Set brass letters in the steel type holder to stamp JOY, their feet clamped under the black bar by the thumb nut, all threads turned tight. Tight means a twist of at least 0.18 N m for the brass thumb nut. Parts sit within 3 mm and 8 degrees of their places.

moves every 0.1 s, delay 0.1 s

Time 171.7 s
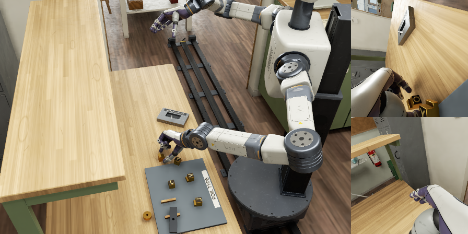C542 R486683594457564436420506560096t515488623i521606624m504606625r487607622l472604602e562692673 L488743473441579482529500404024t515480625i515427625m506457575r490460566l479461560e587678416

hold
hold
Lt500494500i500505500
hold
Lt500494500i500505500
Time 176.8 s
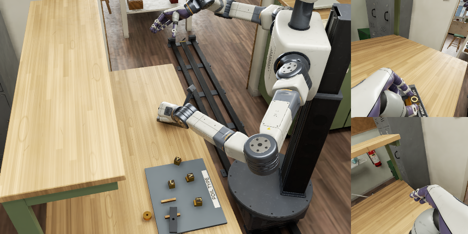C542 R486683594457564436420506560096t515488623i521606624m504606625r487607622l472604602e562692673 L496738528520571567594505466006t515468625i515439626m507455563r490458556l478458551e563693426

L501504500
hold
L500501501501500499500
L500502500505500498500
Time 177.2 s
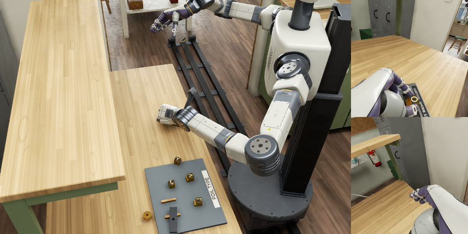C542 R486683594457564436420506560096t515488623i521606624m504606625r487607622l472604602e562692673 L496739528519571568594506467006t515468625i515439626m507455563r490458556l478458551e563693426

L500504499508500497500
L500505498509500497500
L499505498507500498500
L499505499504500498500
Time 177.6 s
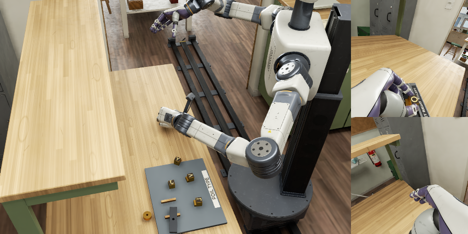C542 R486683594457564436420506560096t515488623i521606624m504606625r487607622l472604602e562692673 L496741528522562575594506467006t515468625i515438626m507455563r490458556l478458551e564696426

L500503500
L500501500
hold
hold
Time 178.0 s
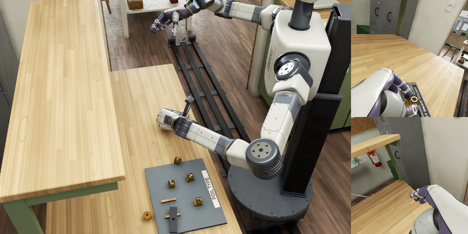C542 R486682594457564436420506560096t515488623i521606624m504606625r487607622l472604602e562692673 L496741528523560576594505467006t515468625i515438626m507455563r490458556l478458551e565697426

Lt501492498i501508498
L501499500t499500500i500501500
Lt500502500i500498500
L500499501t500504500i500496500
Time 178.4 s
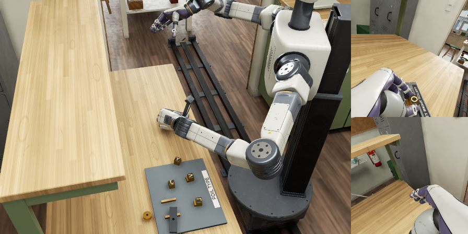C542 R486683594457564436420506560096t515488623i521606624m504606625r487607622l472604602e562692673 L496741528523560576594505467008t515469625i515437626m507455563r490458556l478458551e565697426

L500499501t501510499i500490499m500500502r500501502l500501501
L500497500t500517500i500483499m500503504l500500503
L500488498t500514500i500487499m500500506r500501506l500501504
L499478494499501501500t500508500i500493500m499500506r500501504
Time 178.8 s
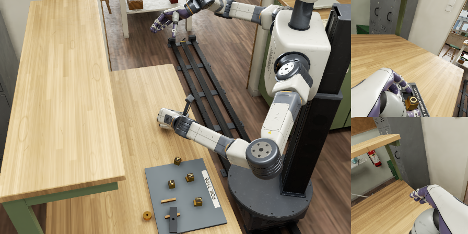C542 R486683594457564436420506560096t515488623i521606624m504606625r487607622l472604602e562692673 L496740528523560576594505467027t515482625i515424625m507457566r490459558l478459553e565697426

L499475478493505503500t500502500i500499500m499500506l501502504
L499478461487510505500m500501505r500500502e511477491
L499484448482515508500l501501503e513479491
L499492442478519511500r500500502l500500502
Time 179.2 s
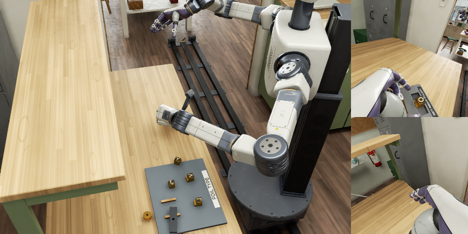C542 R486682594457564436420506560096t515488623i521606624m504606625r487607622l472604602e562692673 L496730512527574561589506454033t515486625i515420625m506457573r491460563l479461558e570688422

L500497441476522514500r500500502
L500498442475523517500r500500502l500500501
L501498442476523520500
L502499443478523522500
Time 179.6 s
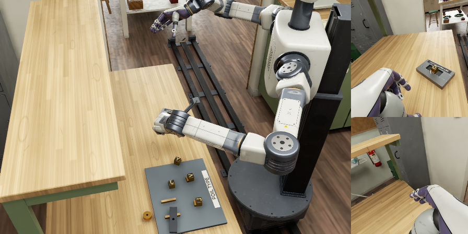C542 R486683595457564436420506560096t515488623i521606624m504606625r487607622l472604602e562692673 L496730485519596523568504426033t515486625i515420625m507457574r491460565l479461559e575683420

L503500442480523523500
L504500441482522524500
L504500442486520523500
L503501444489518522500
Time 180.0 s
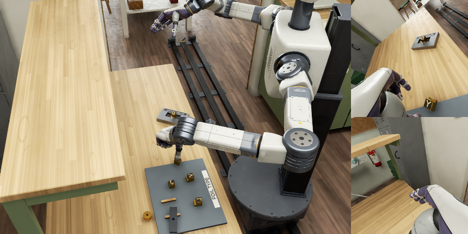C542 R486682594457564436420506560096t515488623i521606624m504606625r487607622l472604602e562692673 L496730459486599496539502408033t515486625i515420625m507457574r491460565l479461559e587676416

L502503452492515518500
L501504460494511513500
L501507472497507508500
L500509483499503504500
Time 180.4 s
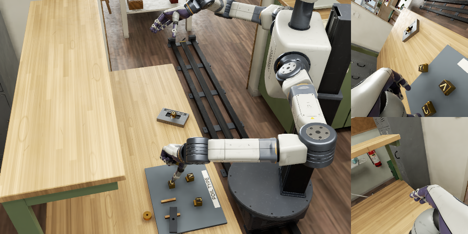C542 R486682594457564436420506560096t515488623i521606624m504606625r487607622l472604602e562692673 L496731442466594492524500403033t515486625i515420625m507457574r491460565l479461559e594672416

L500506493499501502500
L500503498
hold
hold
L500506500t500495500i500505500
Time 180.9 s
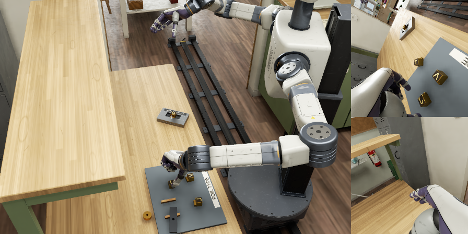C542 R486683595457564436420506560096t515488623i521606624m504606625r487607622l472604602e562692673 L496733439463593491522500402033t515486625i515420625m507457574r491460565l479461559e595671416

L500512500
L500514500t500495500i500505500
L500513500t500496500i500505500
L500511500t500496500i500505500
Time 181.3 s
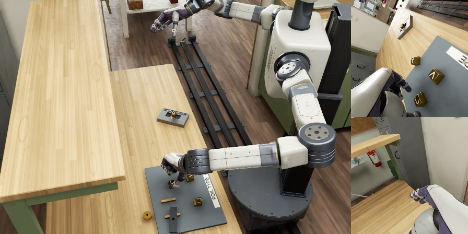C542 R486683594457564436420506560096t515488623i521606624m504606625r487607622l472604602e562692673 L496738439463593492522500402025t515481625i515426625m507457574r491460565l479461559e594672416

L500507500t500496500i500505500
L501504500t500495500i500505500
Lt500495500i500505500
L500500500t500495500i500505500
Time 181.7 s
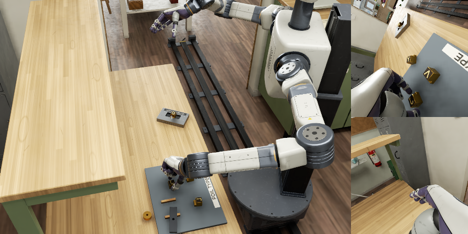C542 R486682594457564436420506560096t515488623i521606624m504606625r487607622l472604602e562692673 L496741439463593491522500402017t515476625i515432625m507457574r491460565l479461559e593672416

Lt500495500i500505500
Lt500495500i500505500
Lt500495500i500505500
Lt500494500i501506500
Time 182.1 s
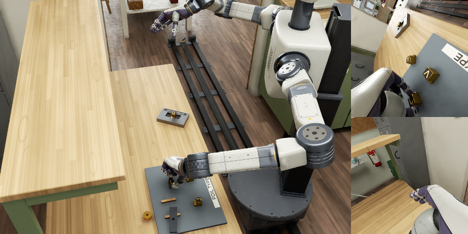C542 R486683594457564436420506560096t515488623i521606624m504606625r487607622l472604602e562692673 L496741439463593491522500402009t515470625i515437626m507457574r491460565l479461559e593672416

Lt500496499i501504499
Lt501490497i502509497m500500498r500500498l500500498
L500500500t501485495i502514495m500500497r500500497l501500497
L500498500t501485495i502514495m500500497
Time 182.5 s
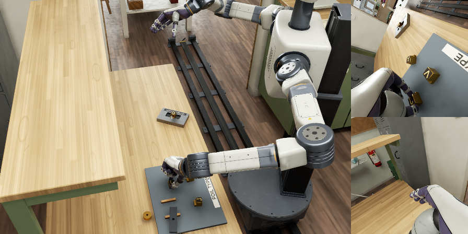C542 R486683594457564436420506560096t515488623i521606624m504606625r487607622l472604602e562692673 L496741439463593491522500402007t515469625i516439626m507457573r491460564l479461558e593672416

L500495500t501484495i502516495m500500497r500500497l501499497
L500490500m500500497r499500497
L500487500m500500497l500500498
L500484500m500500497r500500497l500500498
